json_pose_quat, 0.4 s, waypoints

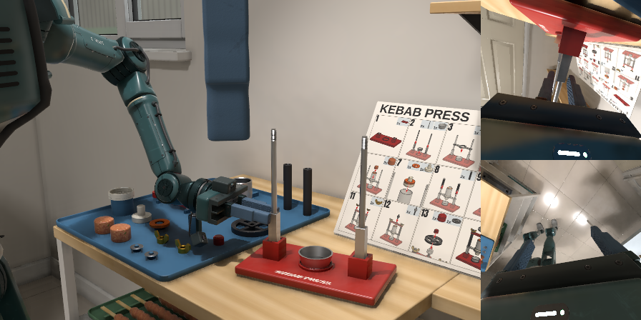R 378 -325 382, 0 0 -100, 0 -100 0, 110. L 448 264 98, 85 -52 -10, 52 86 0, 26. Base. Camera 376 -652 425, 3 97 -24, 100 -3 -2
{"right": {"position": [0.378, -0.325, 0.382], "rotation": [0.000, 1.000, -0.001, 0.000], "gripper": 0.110}, "left": {"position": [0.448, 0.264, 0.098], "rotation": [0.646, 0.199, 0.714, -0.181], "gripper": 0.026}, "base": [0.000, 0.000, 0.000]}

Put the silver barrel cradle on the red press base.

{"left": {"position": [0.416, 0.295, 0.158], "rotation": [0.630, 0.216, 0.727, -0.166]}}
